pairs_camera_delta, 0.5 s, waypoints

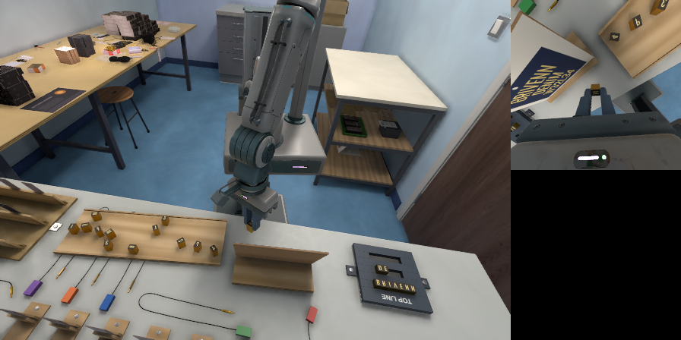R -8 129 601, -1 78 63, -76 -41 50, 16. Base. Camera 1381, 6 -74 -66

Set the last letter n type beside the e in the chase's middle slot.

position x=+152 y=+24 z=-11 rotation rx=-3.3 ry=+19.4 rz=+14.9 grip=-16 | base forward=+0 left=+0 turn_left=+0.0
